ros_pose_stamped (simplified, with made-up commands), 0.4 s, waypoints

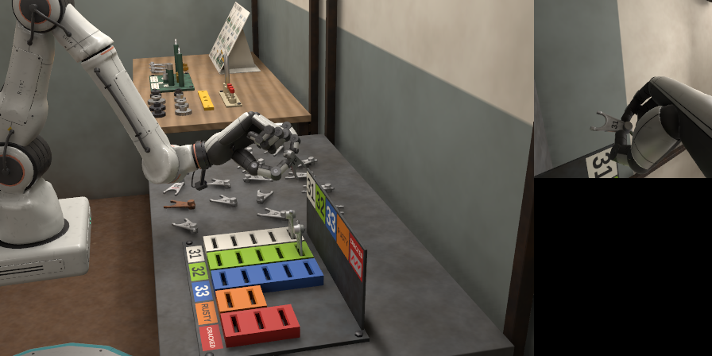R 660 -160 177, 77 -59 -25, 57 47 67, 8, tips 25 45 154, 25 84 156, 9 64 89, -15 61 80, -31 60 72. Base. Camera 311 -1409 665, 20 90 -38, 97 -23 -2
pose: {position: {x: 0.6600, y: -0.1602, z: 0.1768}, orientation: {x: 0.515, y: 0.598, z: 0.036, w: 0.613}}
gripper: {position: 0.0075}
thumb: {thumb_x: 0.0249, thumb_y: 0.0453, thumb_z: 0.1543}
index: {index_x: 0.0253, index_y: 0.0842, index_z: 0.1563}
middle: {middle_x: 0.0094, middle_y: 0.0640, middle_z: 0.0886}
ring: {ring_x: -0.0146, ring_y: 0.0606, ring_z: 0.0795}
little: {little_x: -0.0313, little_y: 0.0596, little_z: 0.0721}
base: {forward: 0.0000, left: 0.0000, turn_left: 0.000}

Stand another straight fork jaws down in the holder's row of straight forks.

pose: {position: {x: 0.6305, y: -0.1967, z: 0.1583}, orientation: {x: 0.332, y: 0.719, z: 0.039, w: 0.609}}
gripper: {position: 0.0000}
thumb: {thumb_x: 0.0258, thumb_y: 0.0568, thumb_z: 0.1501}
index: {index_x: 0.0270, index_y: 0.0733, index_z: 0.1513}
middle: {middle_x: 0.0094, middle_y: 0.0640, middle_z: 0.0885}
ring: {ring_x: -0.0149, ring_y: 0.0610, ring_z: 0.0792}
little: {little_x: -0.0301, little_y: 0.0587, little_z: 0.0725}
